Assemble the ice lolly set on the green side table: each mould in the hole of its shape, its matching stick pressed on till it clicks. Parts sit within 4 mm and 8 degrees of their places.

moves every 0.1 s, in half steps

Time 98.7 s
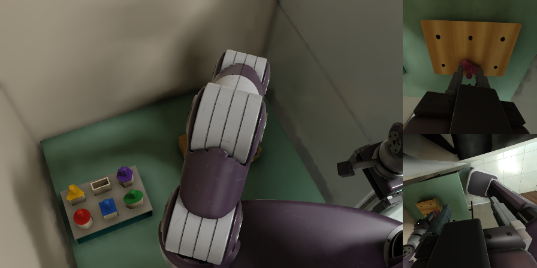C561 R597717339500600500537500407094e600591327 L533773388500600499596500528032e526653360

L500506497503500500500
hold
L500498497500500500468
hold
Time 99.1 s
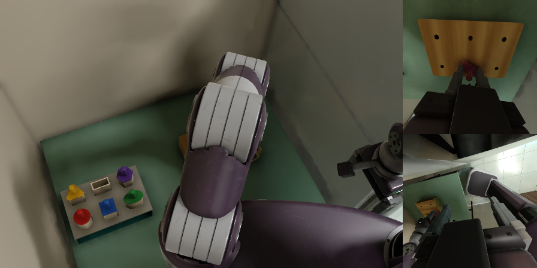C561 R597717339500600500537500407094e600591327 L533774388500600500596500528025e526653360

hold
hold
L500496500
L500478500501498498500
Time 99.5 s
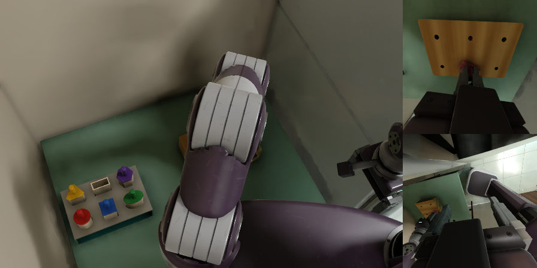C561 R597717339500600500537500407094e600591327 L533774388500600500596500528012e526653360

L500458500501496498500
L500440497500494500500
L495428496499490502500
L474420488499488502500
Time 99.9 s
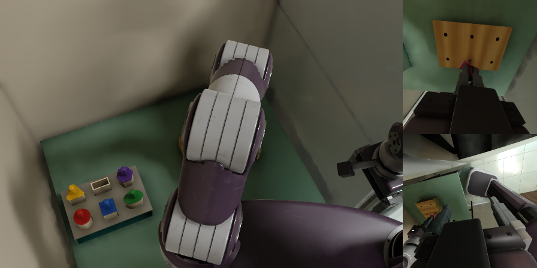C561 R597717339500600500537500407094e600591327 L533763388500600501595500532012e525643357

L449420480500486500500
L423436471498484499500
L403456462497484500500
L395470460497484503500
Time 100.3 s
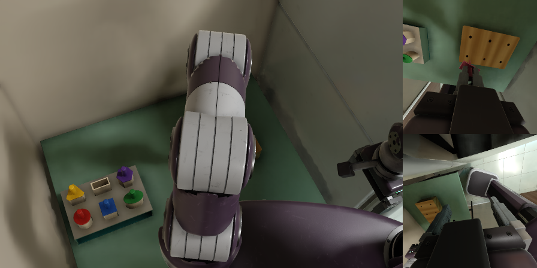C561 R597717339500600500537500407094e600591327 L516749382501600501590498543012e515630351

L395476460497484503500
L393476462499486502500
L393476462499486502500
L395478460499484504500e443484465
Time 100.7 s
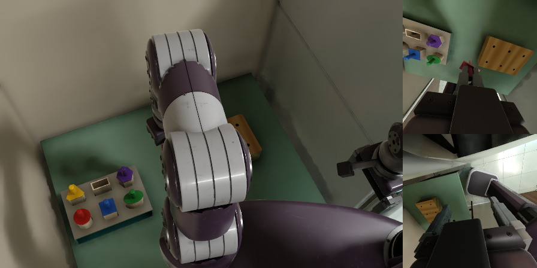C561 R597717339500600500537500407094e600591327 L493744375502600501585498553012e501624346

L395478460499484504500
L393476459499484502500
L392476460499484502500
L393482462497484503500
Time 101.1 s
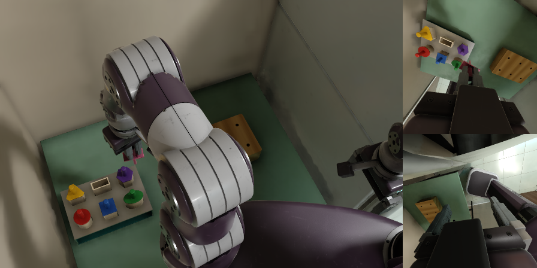C561 R597717339500600500537500407094e600591327 L471739367501600501578498562012e489621338

L396488461497484503500
L405514463497486503500
L418540470499486502500
L450554481500488503500
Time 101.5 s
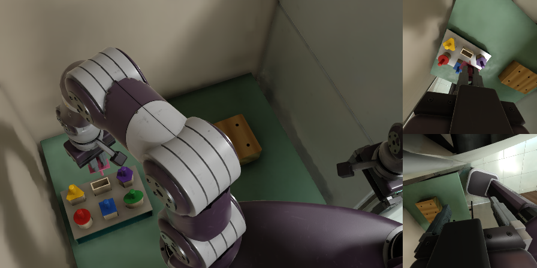C561 R597717339500600500537500407094e600591327 L452744361502600500571499570012e477625336

L479550490500492503500
L498530496
hold
L501498498
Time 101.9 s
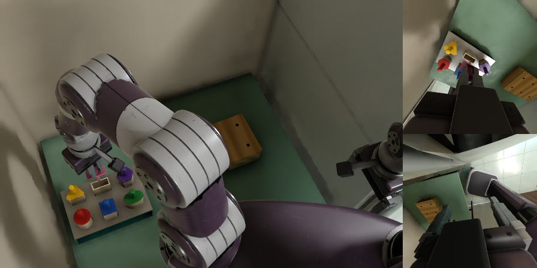C561 R597717339500600500537500407094e600591327 L451750360500600500570500572012e474630337

hold
L501502498
L501520498
L501538498
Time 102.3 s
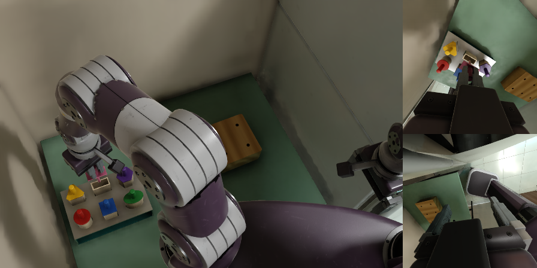C561 R597717339500600500537500407094e600591327 L451753360501600500570500572012e474632338

L501546498
L503544497
L501536498
L500526497
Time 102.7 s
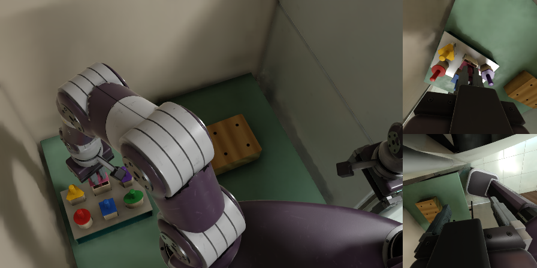C561 R597717339500600500537500407094e600591327 L451761360501600500570500572012e471639340

L500522500
L502524501
Re499500502 L502524501e502524501
L501520498500500500510
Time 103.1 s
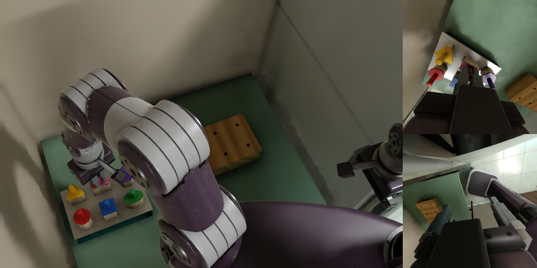C561 R597717339500600500537500407094e600591327 L451765360500600500570500572012e470643341

L503514497502500501504
hold
hold
L501498498500500500500
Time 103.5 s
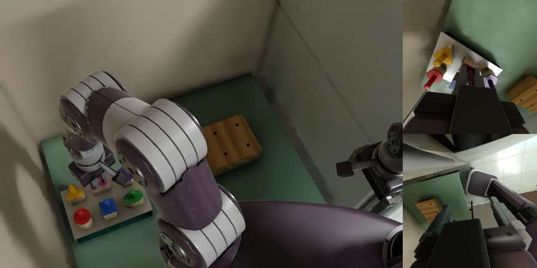C561 R597717339500600500537500407094e600591327 L451767360500600500570500572016e471645340

L501506498
L501512498
L501516498
L501518498
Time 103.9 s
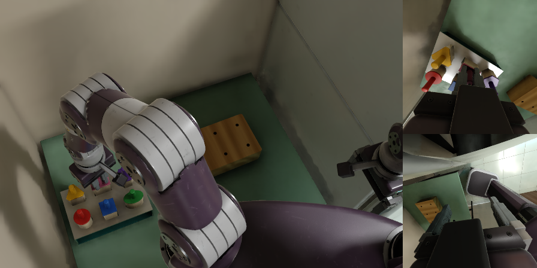C561 R597717339500600500537500407094e600591327 L451769360500600500570500572016e470647341

L501514498
hold
hold
hold
L501492498500500500508
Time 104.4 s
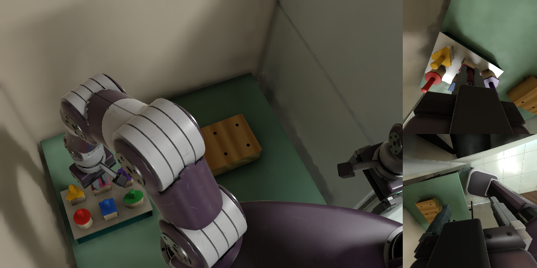C561 R597717339500600500537500407094e600591327 L451769360500600500570500572016e470647341

L501470498
L500444500
L504428498
L507412495
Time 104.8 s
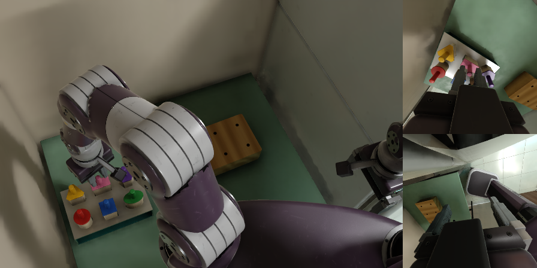C561 R597717339500600500537500407094e600591327 L451760360500600501570500572024e472639339

L509400492
L521400478
L534408466498500499540
L541424458498500499540
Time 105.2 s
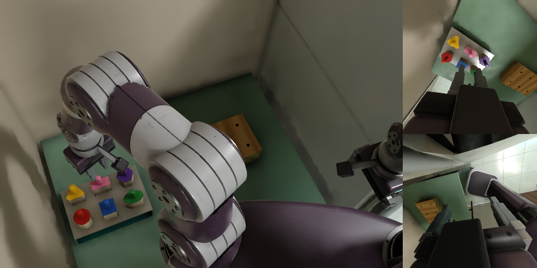C561 R597717339500600500537500407094e600591327 L455740356499600501570500572041e480621332

L541444461498500499529
L526470475
hold
L501498498
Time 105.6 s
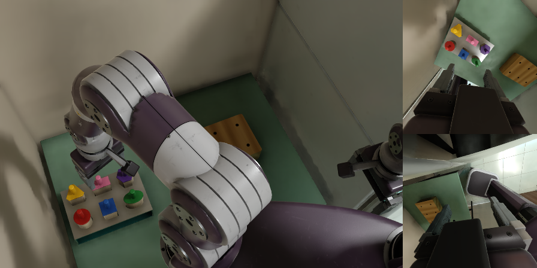C561 R597717339500600500537500407094e600591327 L460732351499600501570500572070e485614326

hold
hold
hold
hold
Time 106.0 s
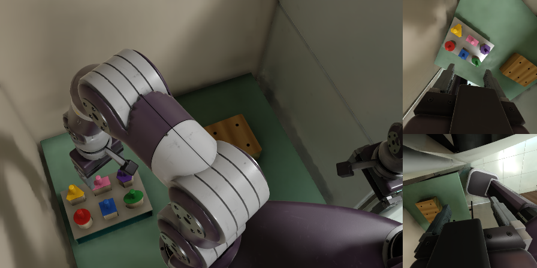C561 R597717339500600500537500407094e600591327 L460732351500600500570500572070e485614327

L503498497
hold
L501498498
hold
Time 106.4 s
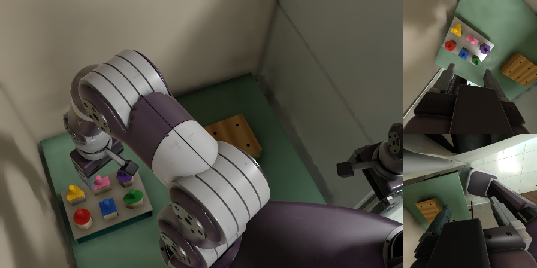C561 R597717339500600500537500407094e600591327 L460732351500600500570500572070e485614326

hold
hold
hold
hold
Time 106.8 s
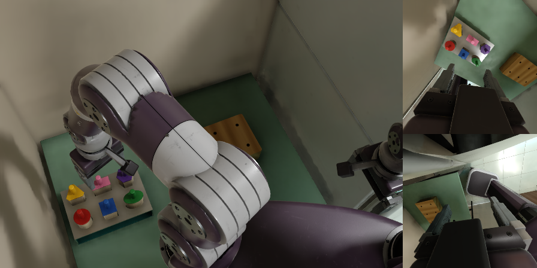C561 R597717339500600500537500407094e600591327 L460732351500600500570500572070e485614326

done
